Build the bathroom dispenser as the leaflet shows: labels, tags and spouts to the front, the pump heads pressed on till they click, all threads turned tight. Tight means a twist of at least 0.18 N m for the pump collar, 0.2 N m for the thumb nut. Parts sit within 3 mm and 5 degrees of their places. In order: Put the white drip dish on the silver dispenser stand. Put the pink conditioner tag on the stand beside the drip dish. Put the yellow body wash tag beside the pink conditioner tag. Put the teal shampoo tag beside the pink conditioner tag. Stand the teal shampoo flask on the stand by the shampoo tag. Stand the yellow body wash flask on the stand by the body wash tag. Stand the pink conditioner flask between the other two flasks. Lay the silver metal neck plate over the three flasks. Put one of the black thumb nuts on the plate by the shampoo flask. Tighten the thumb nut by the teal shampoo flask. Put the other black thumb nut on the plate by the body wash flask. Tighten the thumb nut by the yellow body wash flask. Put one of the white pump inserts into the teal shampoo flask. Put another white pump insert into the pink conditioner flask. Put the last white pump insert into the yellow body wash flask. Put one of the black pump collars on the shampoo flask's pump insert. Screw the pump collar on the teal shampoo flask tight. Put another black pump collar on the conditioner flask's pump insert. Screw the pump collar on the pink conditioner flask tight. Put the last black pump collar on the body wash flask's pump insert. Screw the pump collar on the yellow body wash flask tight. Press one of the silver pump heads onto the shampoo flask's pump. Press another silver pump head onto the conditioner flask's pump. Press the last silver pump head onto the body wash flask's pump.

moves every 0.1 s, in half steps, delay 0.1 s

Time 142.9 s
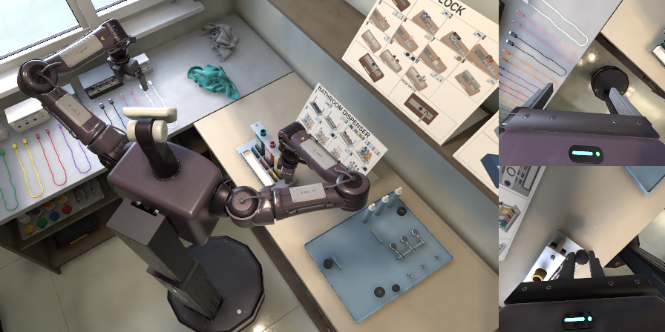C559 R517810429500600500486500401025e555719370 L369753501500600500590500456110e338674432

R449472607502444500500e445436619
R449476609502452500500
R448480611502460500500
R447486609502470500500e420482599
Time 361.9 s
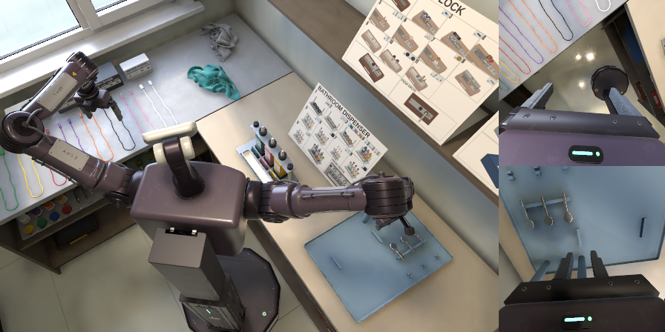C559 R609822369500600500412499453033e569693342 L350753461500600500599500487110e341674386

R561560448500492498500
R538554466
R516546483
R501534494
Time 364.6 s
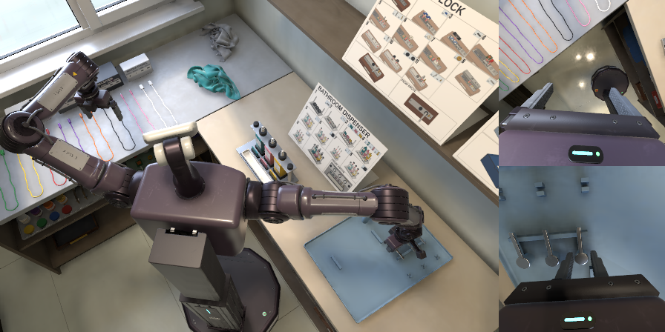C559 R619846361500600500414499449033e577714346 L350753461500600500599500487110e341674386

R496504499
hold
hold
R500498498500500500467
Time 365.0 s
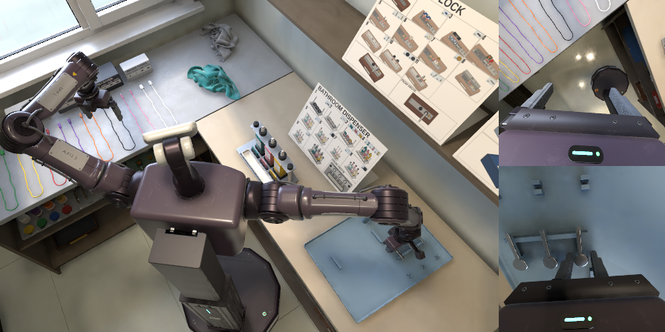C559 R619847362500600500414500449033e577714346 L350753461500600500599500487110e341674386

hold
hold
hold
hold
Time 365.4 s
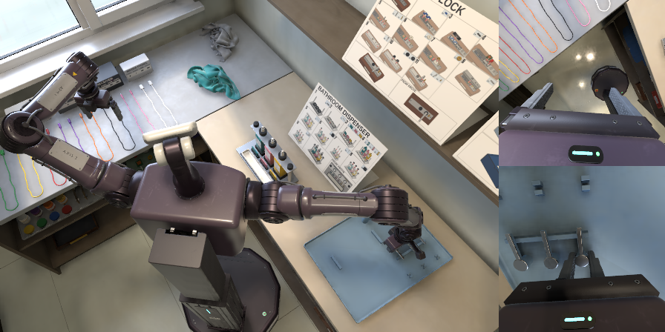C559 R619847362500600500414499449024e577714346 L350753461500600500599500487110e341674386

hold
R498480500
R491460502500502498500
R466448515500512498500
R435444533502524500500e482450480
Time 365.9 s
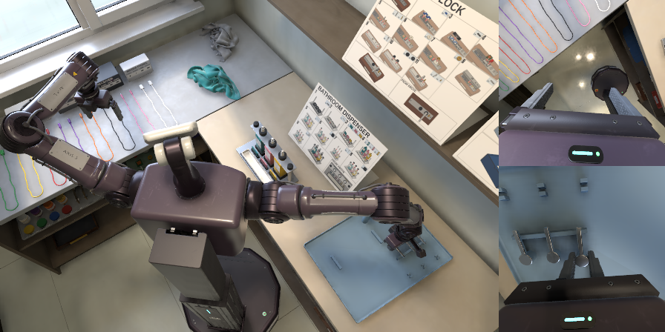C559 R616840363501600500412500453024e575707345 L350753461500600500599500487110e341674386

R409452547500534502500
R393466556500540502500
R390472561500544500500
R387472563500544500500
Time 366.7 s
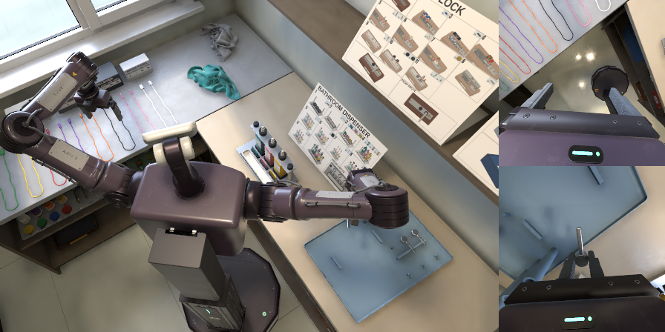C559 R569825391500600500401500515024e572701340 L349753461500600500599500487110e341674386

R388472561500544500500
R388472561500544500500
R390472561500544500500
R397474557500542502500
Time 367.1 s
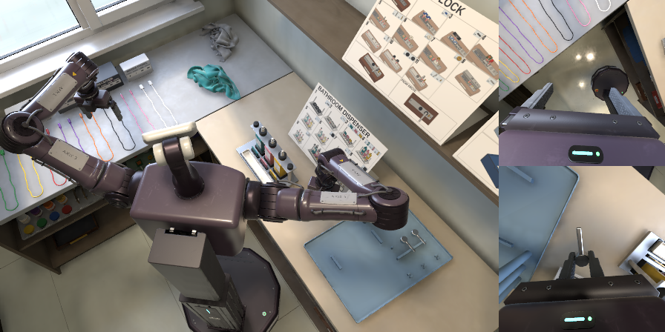C559 R544819405500600500411500547024e578719347 L349753461500600500599500487110e341674386

R430482538500528502500
R465492519500514500500e499554541
R481496510500508500500e499518531
R484496509500506500500e499506531
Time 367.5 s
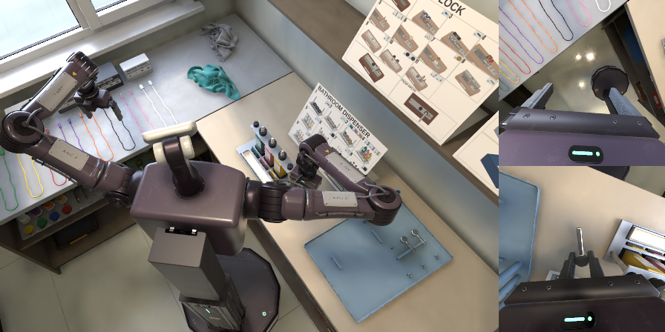C559 R534816412500600500419500559024e579734357 L349753461500600500599500487110e341674385

R484494509500506500500e499498533
R483494511500506500500e499494533
R483494511500506500500e500494529
R484494509500506500500e498496528
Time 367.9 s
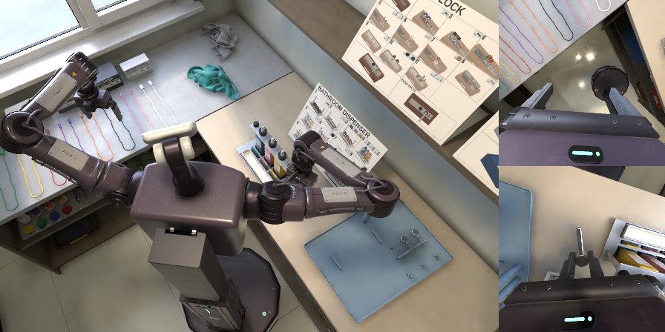C559 R530815415500600500422500563024e579733363 L349753461500600500599500487110e341674386

R486494509500506500500e498496526
R486494509500506500500e495498530
R483494511500506500500e498498526
R483494511500506500500e495496530
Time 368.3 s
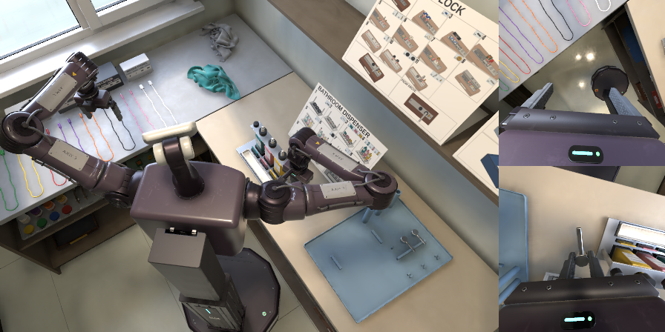C559 R526814417500600500425500566024e578732368 L349753461500600500599500487110e341674385

R470488526500510500500e490490553
R442474559502520500500e473478601
R423464585500526500500e453458629 Le501500504
R422460599500524500500e439438626
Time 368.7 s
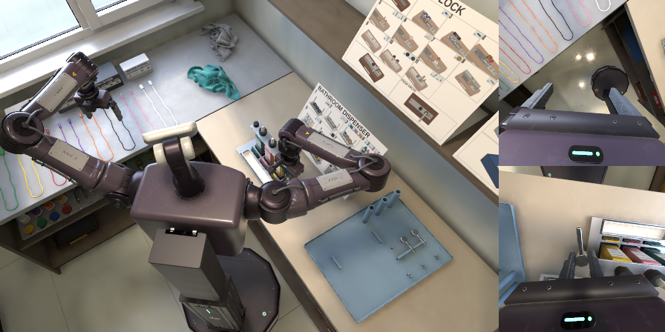C559 R515809430500600500435500576024e572726388 L350753461500600500599500487110e341674386

R434460604500518500500e429422605
R445458607500514500500e421414587
R457454611502510500500e414418571
R462454614502506500500e408428561
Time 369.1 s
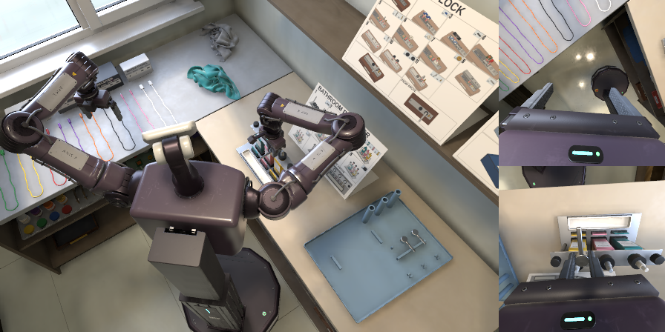C559 R503800455500600499445501583024e555708409 L349753461500600500599500487110e341674385

R466458613502504500500e410454556
R470460608502504500500e415480551
R476476587
R486506554502502500500
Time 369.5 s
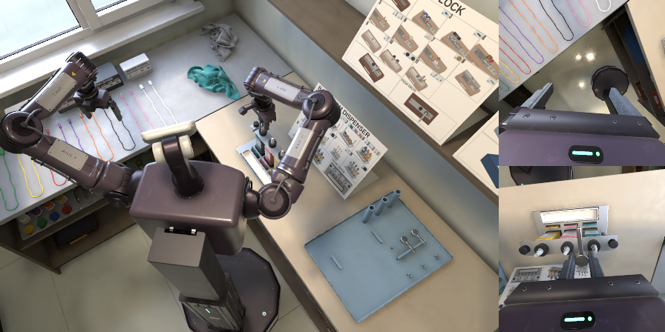C559 R496793479500600499447501585024e537702420 L349753461500600500599500487110e341674385

R494524525
R501524506
R502518498
R503512497
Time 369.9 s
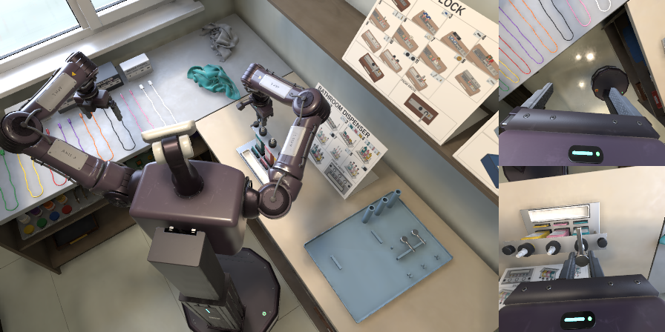C559 R495797482500600500447500585024e534705422 L349753461500600500599500487110e341674385

hold
hold
hold
hold
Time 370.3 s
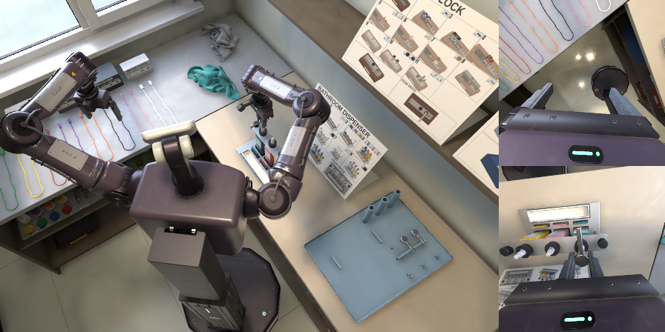C559 R495798482500600500447500585024e534705422 L349753461500600500599500487110e341674385

hold
hold
R503500497
R505500495
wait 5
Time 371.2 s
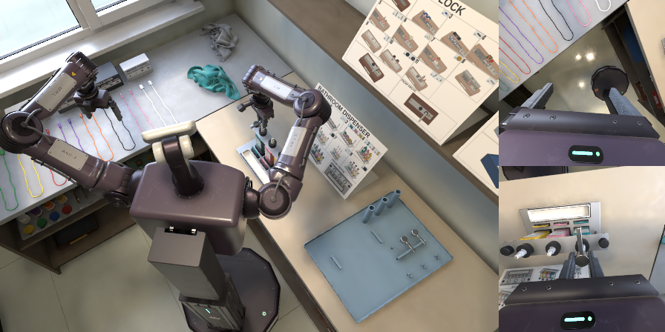C559 R496798482500600500447500585024e535705422 L349753461500600500599500487110e341674385

R502510498
R504520499
R504520499
R502514500
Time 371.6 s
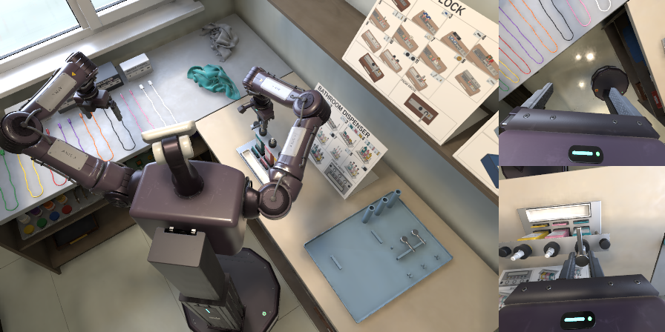C559 R496802482500600500447500585024e534707423 L349753461500600500599500487110e341674385

R502510498
R503506497
hold
hold
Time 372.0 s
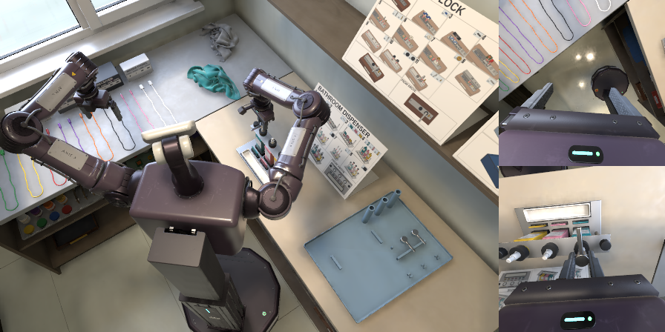C559 R496803482500600500447500585024e534708423 L349753461500600500599500487110e341674385

hold
R502508498
R503514497
R503516497
R502516498
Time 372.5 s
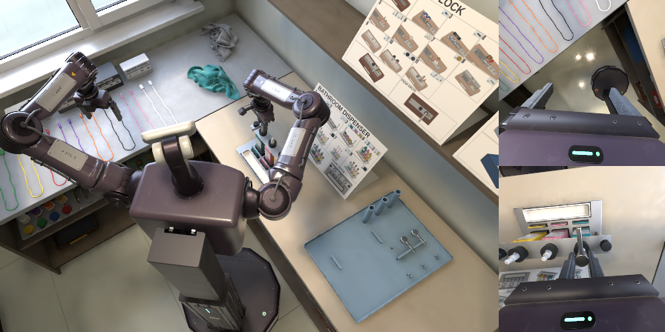C559 R496805482500600500448500585024e534709423 L349753461500600500599500487110e341674385

R503518497
R503518497
hold
hold
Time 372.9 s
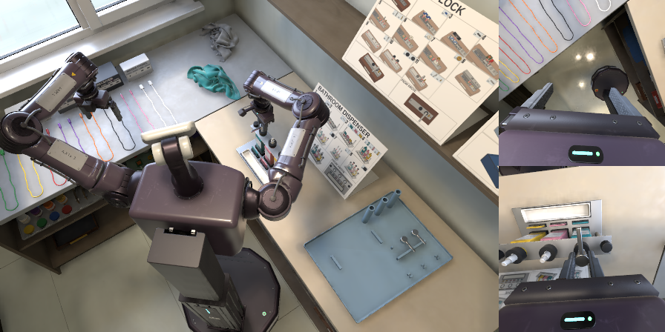C559 R496806483500600500448500585024e534710424 L349753461500600500599500487110e341674385

hold
R503504497
R503500497
R503498497
R503496497
hold
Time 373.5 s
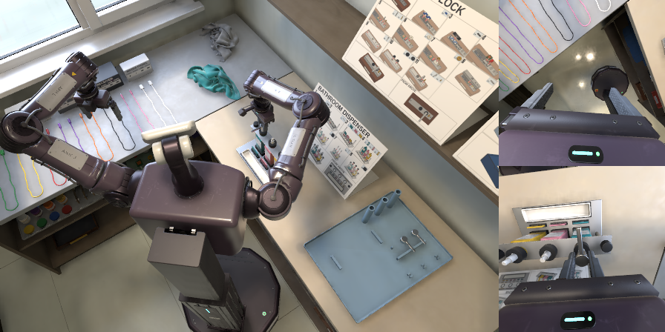C559 R496806483500600500447500585024e534710424 L349753461500600500599500487110e341674385

hold
hold
R500498498500500500510
hold
hold
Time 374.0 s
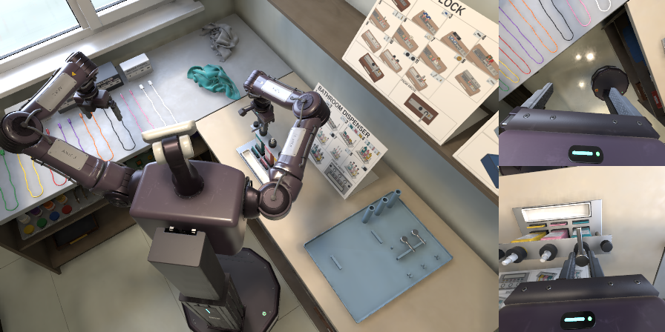C559 R496806483500600500447500585024e534710424 L349753461500600500599500487110e341674385

hold
hold
hold
hold
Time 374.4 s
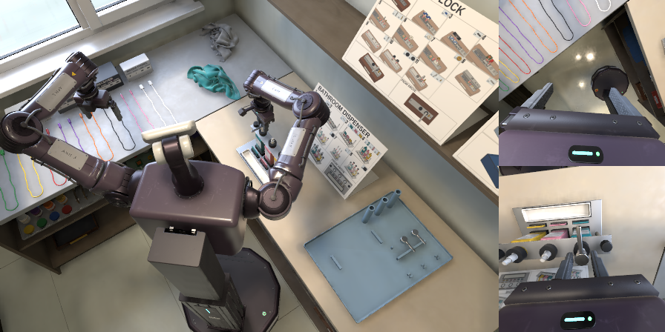C559 R496805483500600500447500585034e534710424 L349753461500600500599500487110e341674385

hold
R503484497
R505464497
R519440496
R536436496e512466482
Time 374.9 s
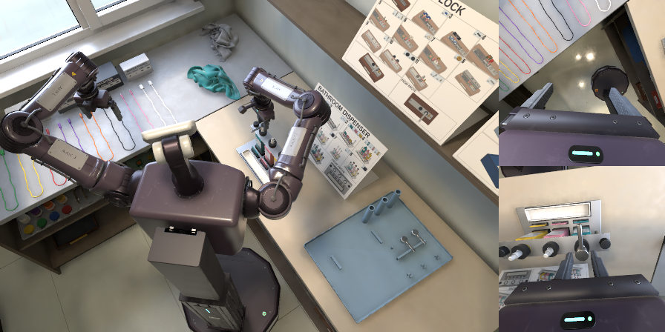C559 R497798483500600500447500585034e536706422 L349753461500600500599500487110e341674385

R560494497e522492486
R579562497
R591588486500494500500
R594580472500488500500
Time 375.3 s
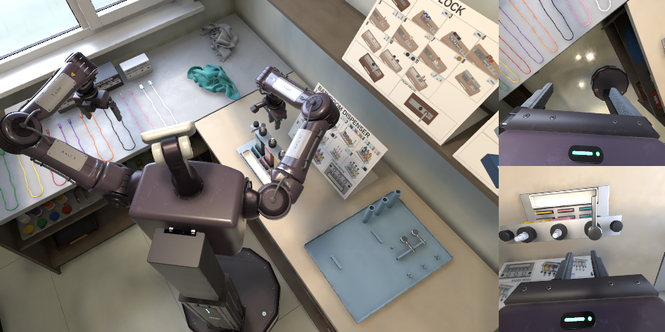C559 R513806481500600500446500584034e544709418 L349753461500600500599500487110e341674385

R598556448500480500500e568536460
R598534428500474500500e584528437
R595514415502470500500e583518422
R592500410500466500500
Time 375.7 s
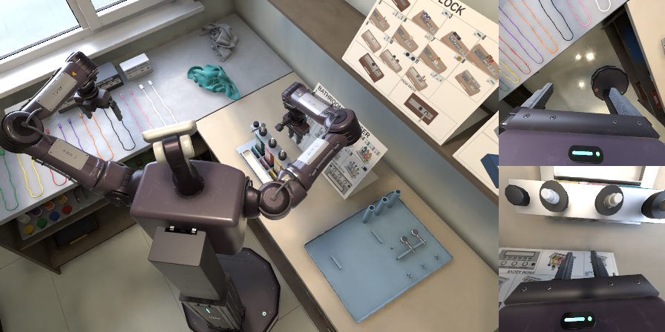C559 R535815467500600500431500572034e561714404 L349753461500600500599500487110e341674385

R592496410500464500500
R590496410500464500500e559518401
R590496410498464500500e552528395
R592496410500464500500e537528398
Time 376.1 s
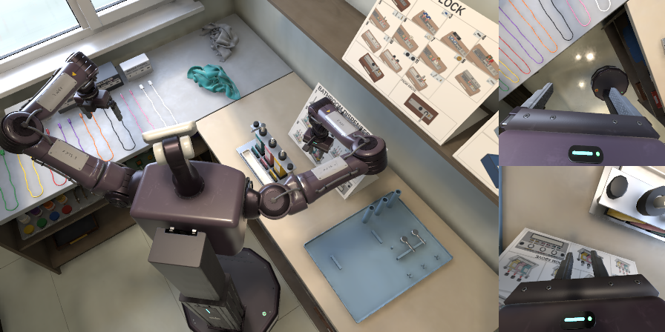C559 R555814446500600500414500550034e575718380 L349753461500600500599500487110e341674385

R592496408500464500500
R588496409500464500500
R588498409498464500500
R590498410498464498500e500544408
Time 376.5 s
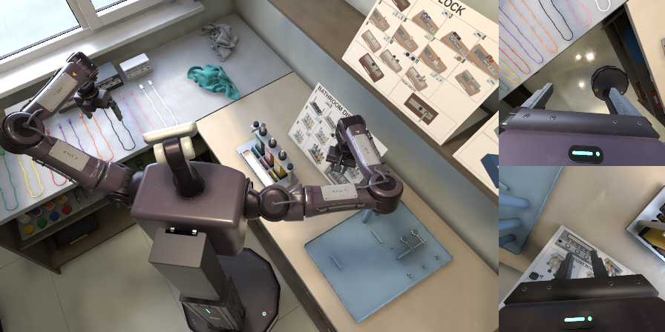C559 R575814426499600500403499524034e579728355 L349753461500600500599500487110e341675385

R588496411500466498500e492526416 Le499496506
R588496411498466500500e490506428
R596494403498462500500e487496431
R592492408500464498500e486482442 Le501500504
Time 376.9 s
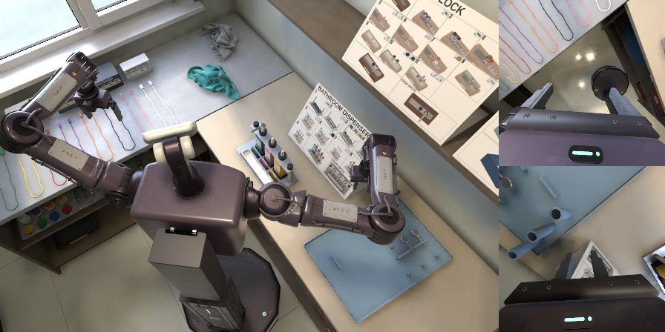C559 R594813406499600500400499498034e576731337 L349753461500600500599500487110e341674386

R590496411500464498500e487470456 Le501502504
R590496411500464500500e489460469
R590496411500464500500e491454484
R588500411500464498500e495450497
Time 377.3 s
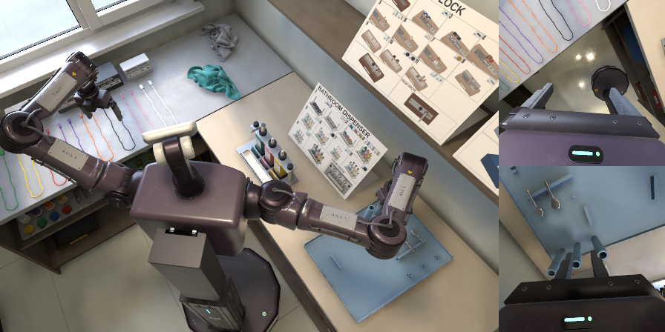C559 R614812386499600500404499470034e573722329 L350753461500600500599500487110e341674386

R582520416500466498500e500466510
R574546424500470498500
R551574448500480498500
R525590471498490498500
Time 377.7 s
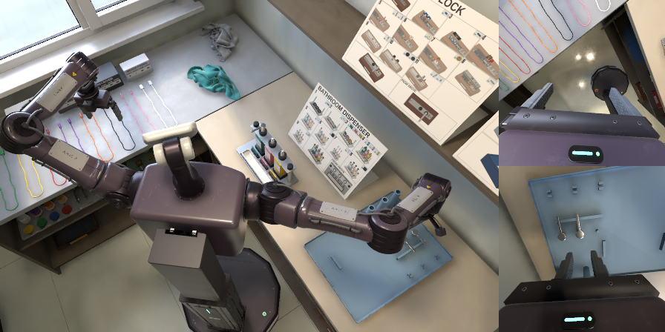C559 R630822370500600500413500451034e574719333 L350753461500600500599500487110e341675386

R507580489
R498558498500498500500
R494536499
R495520497
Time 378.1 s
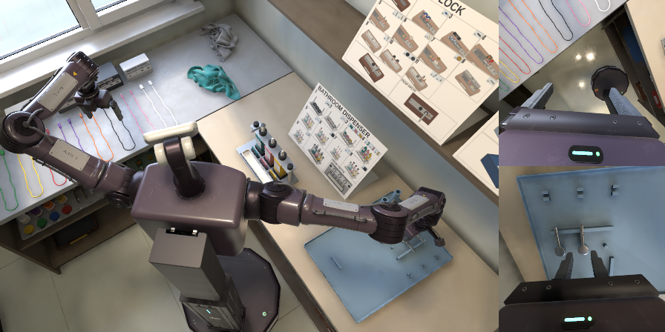C559 R632836369499600500414499448034e577724339 L350753461500600500599500487110e341675386

R497512497
R498506500
R498502500
hold
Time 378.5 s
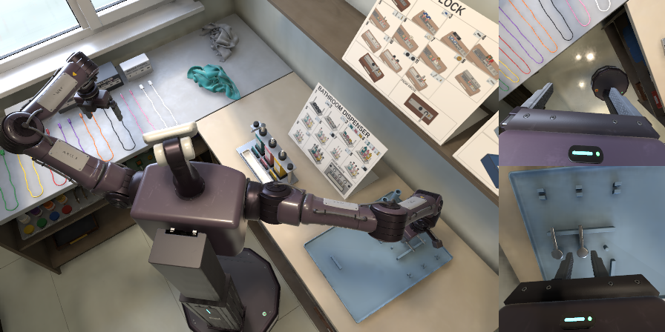C559 R631838368500600500414500448034e577724340 L350753461500600500599500487110e341675386

hold
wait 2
R496498499
R494496501
hold
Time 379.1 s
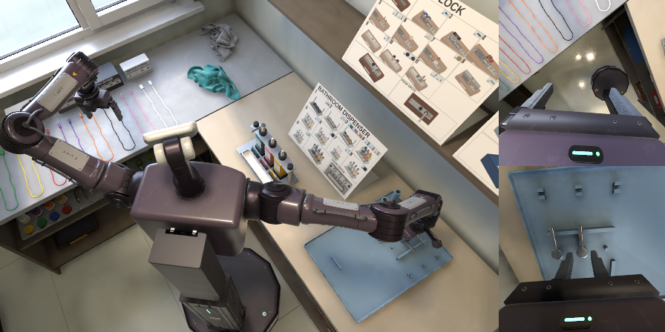C559 R631838369500600500414500448034e577724339 L350753461500600500599500487110e341675386

hold
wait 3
R498512498500502500500
R497524497
R497528497500502498500
